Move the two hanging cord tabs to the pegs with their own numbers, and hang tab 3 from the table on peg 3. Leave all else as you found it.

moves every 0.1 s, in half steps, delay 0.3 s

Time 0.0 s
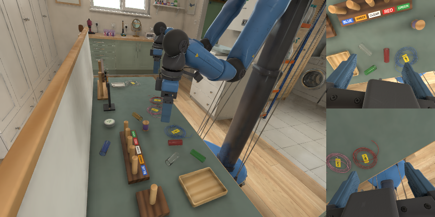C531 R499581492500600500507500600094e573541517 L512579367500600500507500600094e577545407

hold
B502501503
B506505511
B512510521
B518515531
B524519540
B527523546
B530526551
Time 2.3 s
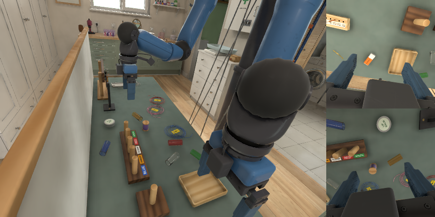C531 R473581402500600500464500593094e528541456 L537579295500600500464500593094e579545358

hold
hold
hold
R496498518499500504500
R490498535496500509492 L500500500
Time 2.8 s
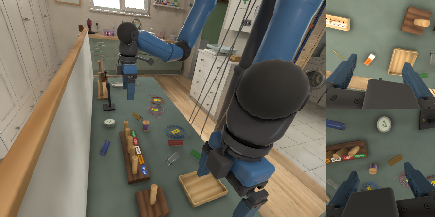C531 R472581401500600500464500593094e528541456 L537580294500600500464500593094e579545358

R485500556494502515500
R478500575494502519485
R475500591493502523500
R471498598492502527493
R468500601489500530500
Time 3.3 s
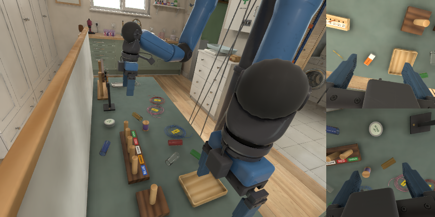C531 R469580413490599496465500594079e533545465 L537580294500600500464500593094e579545358

R469502599489500530493
R467504597491502531500
R465506597490502533493
R465506597490502535500
R465506597488502534494
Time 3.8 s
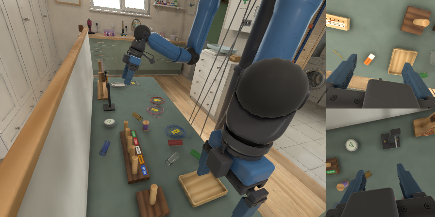C531 R460581440464592486466500594065e550551482 L537579294500600500464500593094e579545358

R466510595488500534500
R465510590490502535493
R463512586490502535500
R464514584487500536494
R464514582487500536500
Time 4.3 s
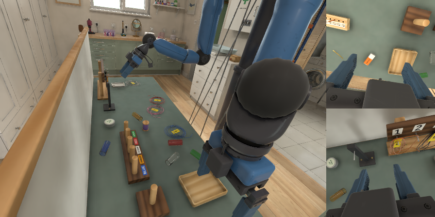C531 R451583466437574477467500594045e566551486 L537579294500600500464500593094e579545358

R465516580488502534495
R466516576488502534500
R469514571490502533500
R477510554492502525500
R486508536494500515500
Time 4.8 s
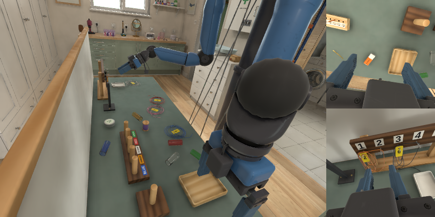C531 R441587488417547470466501594034e566551483 L537579294500600500464500593094e579545358

R492504517498500508500
R499500504500502502497
R500498500500500500497
hold
R500500500500500500500
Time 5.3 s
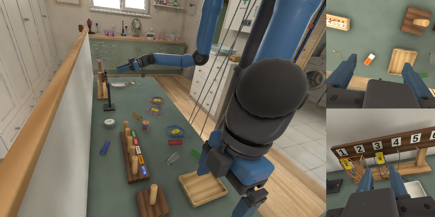C531 R437588496411534469467500594034e562551484 L537579294500600500464500593094e579545358

hold
hold
hold
R489502495499500504500
R474508490498500508497
R460514485498500510500
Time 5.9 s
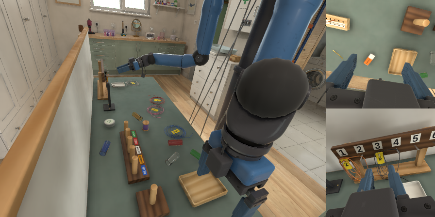C531 R437588496411534469467500594031e562551484 L537579294500600500464500593094e579545358

R454516485498500510500
R458512486498500508500
R468510488
R476506490
R479504493
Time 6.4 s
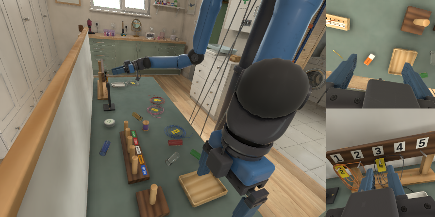C531 R427592493409526468467500594028e553551487 L537579294500600500464500593094e579545358

R481504494
R485506494
R490504498
R496500499
hold
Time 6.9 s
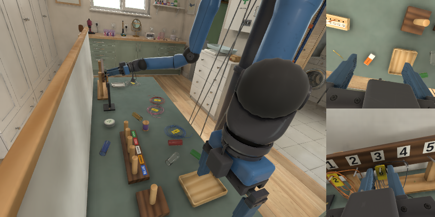C531 R422593490409526468467499594028e547551489 L537579294500600500464500593094e579545358

R502500499500500500472
hold
R500500500
hold
hold
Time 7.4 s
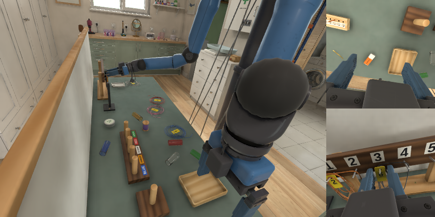C531 R421594490409526468467499594024e547551489 L537579294500600500464500593094e579545358

hold
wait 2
R513496505
R526494510
R534492514
R533490518
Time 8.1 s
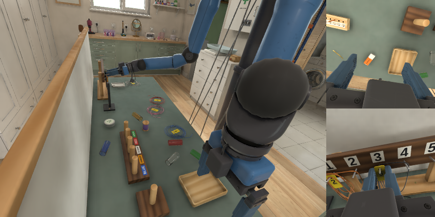C531 R422593491409526468467500594019e548551489 L537580294500600500464500593094e579545358

R522492528
R509494541
R496496561
R489498575
R485498589
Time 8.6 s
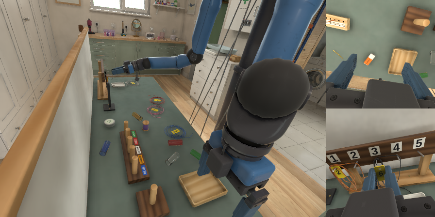C531 R429591498409526468467499594019e553551488 L537579294500600500464500593094e579545358

R485498597
R487496591
R488496577
R486498558
R483500539
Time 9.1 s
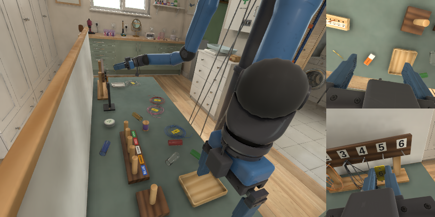C531 R425591521409526468467500594019e541549497 L537579294500600500464500593094e579545358

R473502518
R467504501
R467506490
R475506486
R486502491
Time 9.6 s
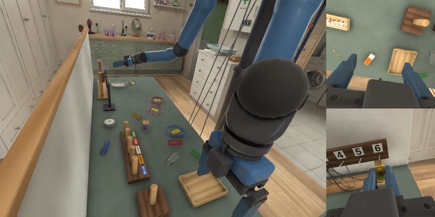C531 R419591530409526468467500594019e532545505 L537579294500600500464500593094e579545358

hold
hold
hold
hold
hold
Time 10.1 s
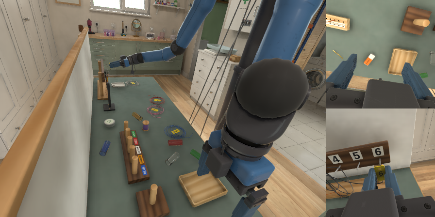C531 R415592528409526468467499594019e529544505 L537580294500600500464500593094e579545358

hold
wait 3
R492502498
R484504496
R479504495
R481504494
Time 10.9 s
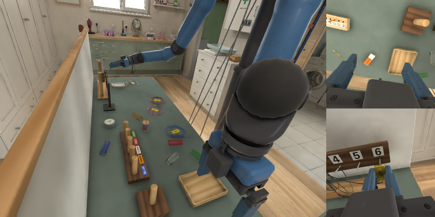C531 R415592528409526468467500594019e529544506 L537579294500600500464500593094e579545358

R481504494
R481502494
R483502494
R485502494
hold
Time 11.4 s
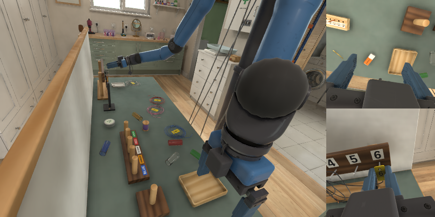C531 R410593526409526468467500594019e523542507 L537580294500600500464500593094e579545358

R498500500
hold
hold
R500500500500500500532
hold
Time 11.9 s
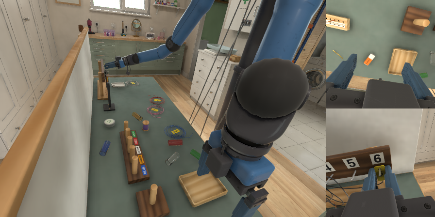C531 R407594525409526468467500594019e521541508 L537579294500600500464500593094e579545358

hold
hold
hold
hold
hold
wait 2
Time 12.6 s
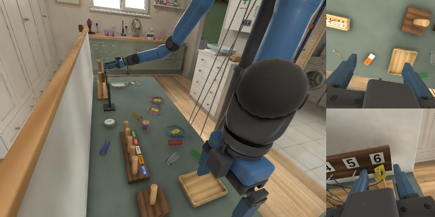C531 R407594525409526468467500594051e521540508 L537579294500600500464500593094e579545358

hold
R517494506
R533490510
R545488510
R547486509500500502497
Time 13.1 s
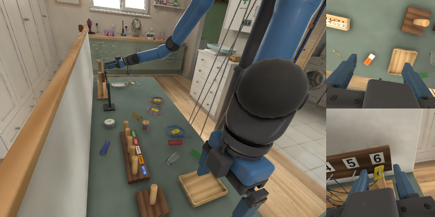C531 R408593526409526468467499594051e523541507 L537580294500600500464500593094e579545358

R545488494
R537492474498500500494
R529498453
R525502436500500500496
R527502418
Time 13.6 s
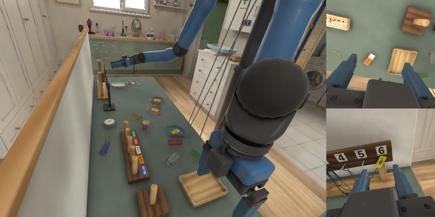C531 R420590525409526468467500594045e535547501 L537579294500600500464500593094e579545358

R532500405500500502497
R536500400
R536502398500498502496
R536502398
R534502399500500500497
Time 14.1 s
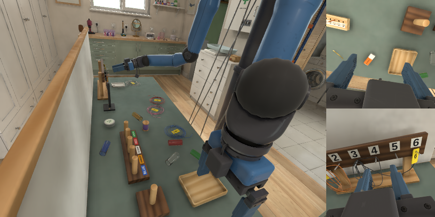C531 R428591502409526469467500595038e551551489 L537580294500600500464500593094e579545358

R532502407
R530502417
R523502438
R514500458
R507500479
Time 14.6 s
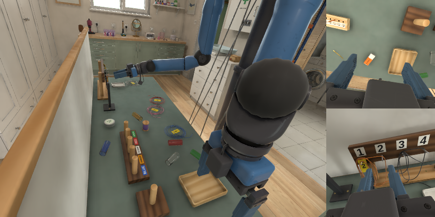C531 R438592476409526469468500595031e566551485 L537580294500600500464500593094e579545358

hold
hold
hold
hold
hold
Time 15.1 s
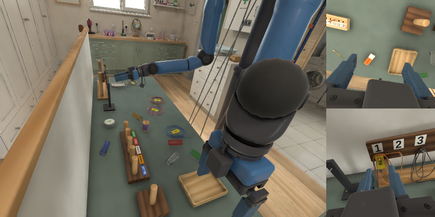C531 R440592470409526468467500594031e569551485 L537579294500600500464500593094e579545358

hold
hold
hold
hold
hold
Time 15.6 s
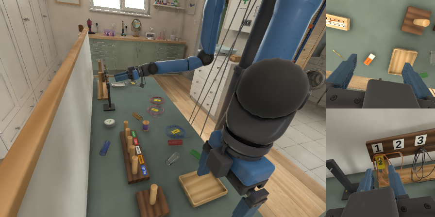C531 R440592470409526468467500594031e569551485 L537579294500600500464500593094e579545358

hold
R498498500498500500493
R485500494
R470502489
R462504487
R464506487
R472506489
R479506493
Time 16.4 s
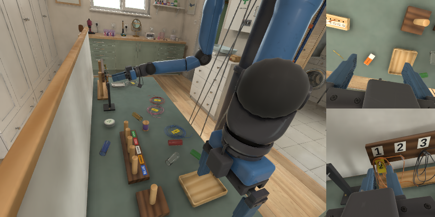C531 R434592468409526468467501594024e563551486 L537579294500600500464500593094e579545358

R490504498
R496500499
hold
R500498500500500500475
hold
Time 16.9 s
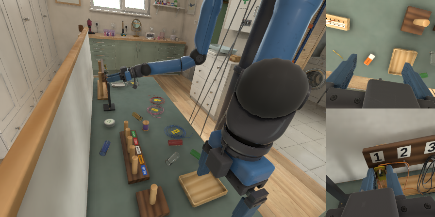C531 R429594467409526468467501594024e558551486 L537579294500600500464500593094e579545358

R502500500
hold
hold
hold
hold
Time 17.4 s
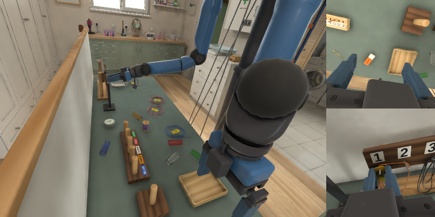C531 R429593467409526468467501594020e558551486 L537580294500600500464500593094e579545358

hold
R511498505
R524494510
R530494511
R530492513
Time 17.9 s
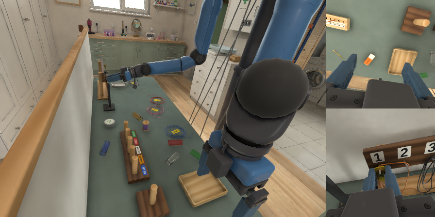C531 R430593467409525468467501594019e559551486 L537580294500600500464500593094e579545358

R519492523
R507496530
R491498537
R480500543
R479502538
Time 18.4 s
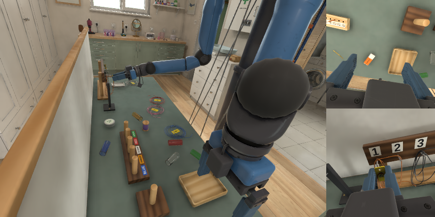C531 R436592472409526468467501594019e565551485 L537579294500600500464500593094e579545358

R485502529
R492500517
hold
hold
hold
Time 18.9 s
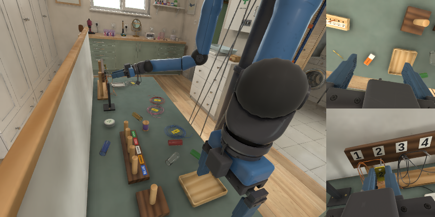C531 R432592481409526468467501594019e560551485 L537579294500600500464500593094e579545358

hold
hold
hold
hold
hold
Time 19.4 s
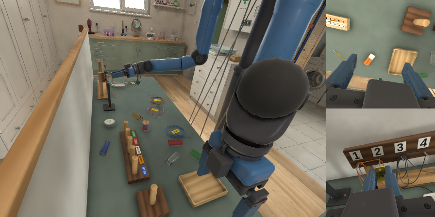C531 R432592481409526468467501594019e560551485 L537580294500600500464500593094e579545358

hold
hold
hold
hold
hold
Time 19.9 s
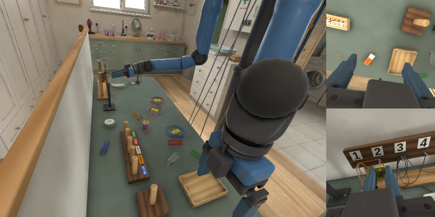C531 R432592481409526468467501594019e560551485 L537580294500600500464500593094e579545358

hold
hold
hold
hold
hold
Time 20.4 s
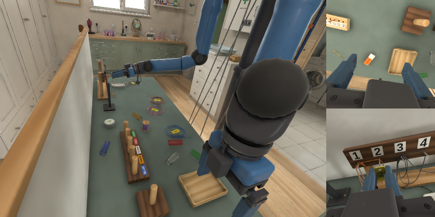C531 R432592481409526468467501594019e560551485 L537579294500600500464500593094e579545358

hold
hold
hold
hold
R493500496
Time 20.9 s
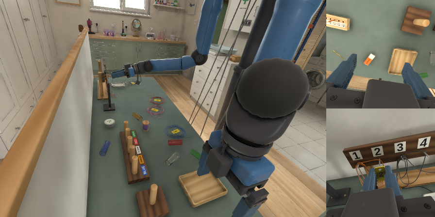C531 R432592481409526468467501594019e560551485 L537579294500600500464500593094e579545358

R483500494
R481500494
R481502494
R481504492
R481504494
R483504494
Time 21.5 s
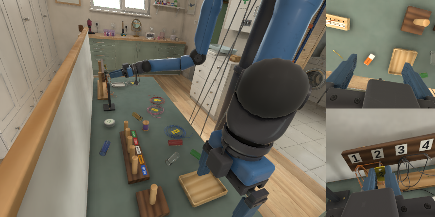C531 R429592480409526468467501594019e556551486 L537579294500600500464500593094e579545358

R487502495
R492500498
hold
R500500500
hold
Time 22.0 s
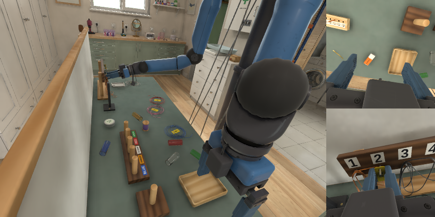C531 R424593478409526468467501594019e552551487 L537579294500600500464500593094e579545358

hold
hold
R500500500500500500532
hold
hold
hold
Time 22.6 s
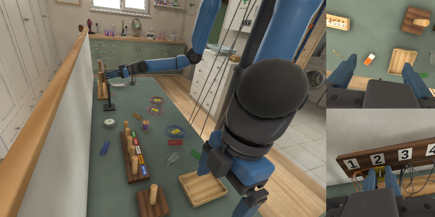C531 R424593478409526468467501594019e552551487 L537580294500600500464500593094e579545358

hold
hold
hold
hold
R516494504504498493500
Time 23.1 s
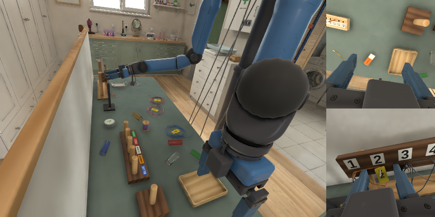C531 R424593478409526468467501594051e552551487 L537579294500600500464500593094e579545358

R535490510506498485500
R550486516507500477500
R559484518511500470500
R560482514510502465500
R556482507507506463496
